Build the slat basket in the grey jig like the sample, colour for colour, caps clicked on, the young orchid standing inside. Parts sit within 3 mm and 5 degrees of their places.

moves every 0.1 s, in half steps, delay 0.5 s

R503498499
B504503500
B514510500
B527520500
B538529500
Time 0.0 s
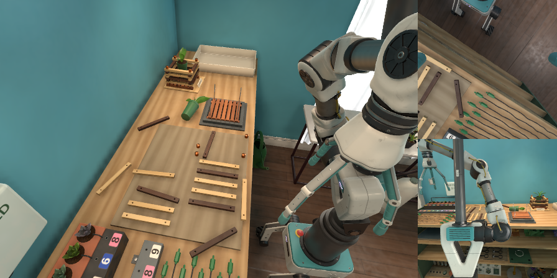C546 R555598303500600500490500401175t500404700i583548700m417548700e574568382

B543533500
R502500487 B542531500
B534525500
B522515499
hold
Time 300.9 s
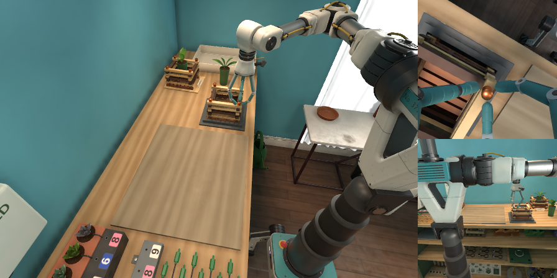C546 R536649453500600500482500402025t500481700i516509699m484509699e621570485

Rt500505500i496498500m504498500
Rt500502499i498499499m502499499
hold
R502496497t500501499
R502492497m501499500
R502490497i499499500
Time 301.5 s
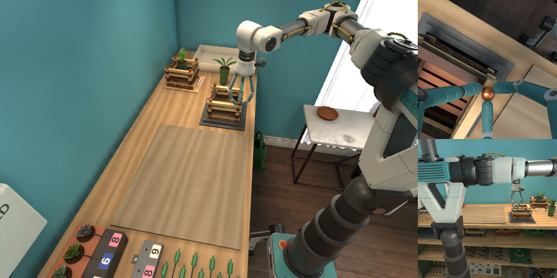C546 R535649453500600500482500402017t500486700i513508699m487508699e621570485

R502488497t500501500
hold
hold
hold
R501496498
hold
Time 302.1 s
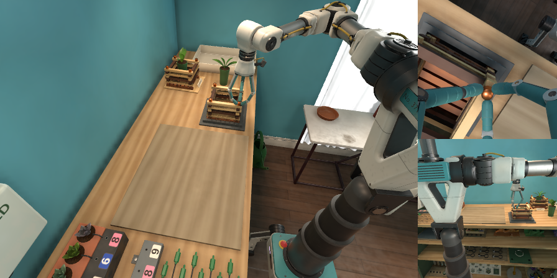C546 R536649453500600500482500402015t500487699i512507699m488507699e621570485

hold
R502494497
Rt500499500m499500500
R502494497i501501500m499501500
R501494498t500498500i502501500m498501500
R501482498t500492500i507504500m494504500
R500468500t500487500i511507500m489506500
R498452513t500484500i515509500m486508500
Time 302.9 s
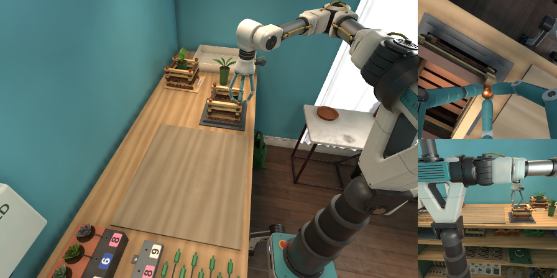C546 R535648453500600500482500402014t500487699i511506699m488507699e621570485

R497444534500498500500t500483500i516509500m485509500
R493448572t500483500i516509500m485509500
R489458606500498500500t500483500i515509500m485509500
R485470630500498500500t500483500i515509500m485509500
R484476639t500483500i515509500m485509500
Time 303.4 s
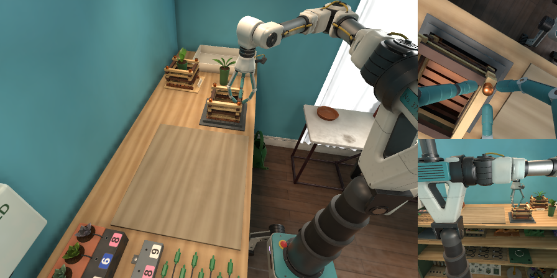C546 R535645453500600500482500402035t500476699i520512699m479512699e622570485

R483482640502498501500t500486500i513507500m487507500
R483484640502498501500
R483486640503496499500
R483486640
R481490639
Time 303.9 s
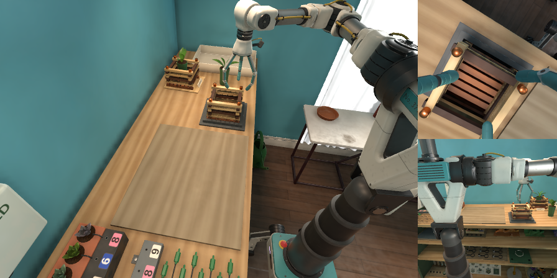C546 R533636472500600499484499401092t500447699i545526699m455526700e624569485

R481490639502498501500
R484492639
R485492637503498502500
R487494624
R488496608504498501500
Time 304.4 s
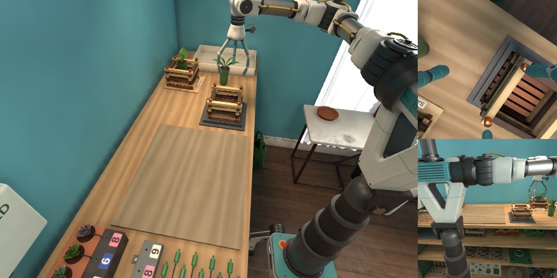C546 R530633499500600499486499401114t500437699i555532699m445532700e620569485

R491498585
R494500563503498499500
R497500541
R498500525
Re472478488
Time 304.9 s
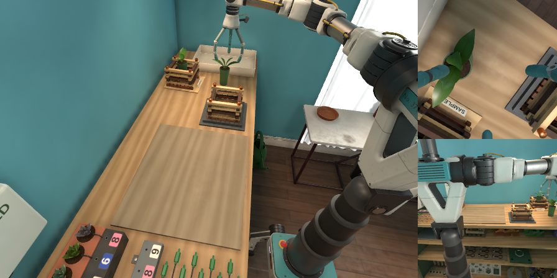C546 R526632531500600499487499401114t500436699i555532699m445532700e607568483

R502498501
hold
hold
R507512497
R507530497
